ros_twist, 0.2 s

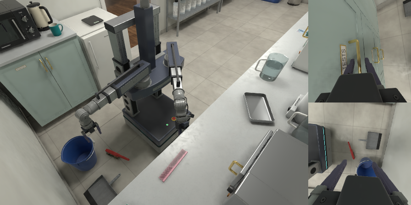R 101 -668 37, 0 0 -100, 0 -100 0, 80. L 574 -307 83, 47 -35 -81, -86 0 -50, 32. Camera 866 -786 1072, -50 44 -75, 70 71 -5

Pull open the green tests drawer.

right_twist: {linear: {x: 0.000, y: 0.000, z: 0.000}, angular: {x: 0.00, y: 0.00, z: 0.00}}
right_gripper: {position: 0.080}
left_twist: {linear: {x: 0.002, y: 0.000, z: -0.001}, angular: {x: 0.00, y: 0.00, z: 0.00}}
left_gripper: {position: 0.000}
